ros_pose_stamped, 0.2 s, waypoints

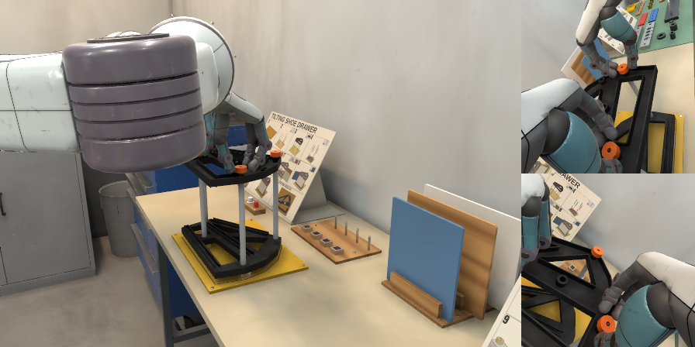R 680 -106 279, -1 -2 -100, 99 14 -1, 27, tips 21 34 153, 33 82 154, 8 82 154. L 646 75 280, -1 0 -100, -64 77 1, 27, tips 21 -34 153, 34 -82 154, 9 -82 154. Base. Camera 330 -981 547, 40 87 -30, 91 -42 -1
right_pose: {position: {x: 0.6796, y: -0.1064, z: 0.2788}, orientation: {x: 0.655, y: 0.756, z: -0.009, w: 0.002}}
right_gripper: {position: 0.0271}
right_thumb: {thumb_x: 0.0213, thumb_y: 0.0343, thumb_z: 0.1530}
right_index: {index_x: 0.0334, index_y: 0.0817, index_z: 0.1544}
right_middle: {middle_x: 0.0085, middle_y: 0.0820, middle_z: 0.1540}
left_pose: {position: {x: 0.6456, y: 0.0747, z: 0.2804}, orientation: {x: 0.338, y: -0.941, z: -0.004, w: 0.005}}
left_gripper: {position: 0.0274}
left_thumb: {thumb_x: 0.0214, thumb_y: -0.0341, thumb_z: 0.1528}
left_index: {index_x: 0.0337, index_y: -0.0820, index_z: 0.1545}
left_middle: {middle_x: 0.0087, middle_y: -0.0819, middle_z: 0.1539}
base: {forward: 0.0000, left: 0.0000, turn_left: 0.000}

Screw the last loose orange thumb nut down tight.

right_pose: {position: {x: 0.6797, y: -0.1076, z: 0.2798}, orientation: {x: 0.513, y: 0.858, z: -0.004, w: -0.001}}
right_gripper: {position: 0.0270}
right_thumb: {thumb_x: 0.0215, thumb_y: 0.0344, thumb_z: 0.1530}
right_index: {index_x: 0.0333, index_y: 0.0816, index_z: 0.1544}
right_middle: {middle_x: 0.0085, middle_y: 0.0821, middle_z: 0.1539}
left_pose: {position: {x: 0.6451, y: 0.0738, z: 0.2804}, orientation: {x: 0.496, y: -0.868, z: 0.001, w: 0.003}}
left_gripper: {position: 0.0275}
left_thumb: {thumb_x: 0.0212, thumb_y: -0.0339, thumb_z: 0.1528}
left_index: {index_x: 0.0335, index_y: -0.0814, index_z: 0.1544}
left_middle: {middle_x: 0.0087, middle_y: -0.0825, middle_z: 0.1540}
